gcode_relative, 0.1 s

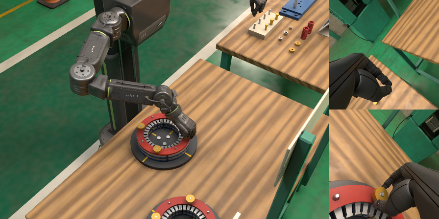R 550 -321 78, 0 0 -100, 99 17 0, 13, tips 12 22 104, 13 57 106, 5 38 53, -9 36 47, -18 35 43. L 453 358 238, 0 0 -100, -95 30 0, 0, tips 12 -33 103, 16 -41 105, 5 -37 57, -8 -34 51, -18 -34 46. Base. Camera 1040 -1088 1172, -42 54 -72, 79 61 -1

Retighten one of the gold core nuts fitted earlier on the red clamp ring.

T1 G91 G1 X0.0 Y0.0 Z0.0 A0.0 B0.0 C0.0 S0.0
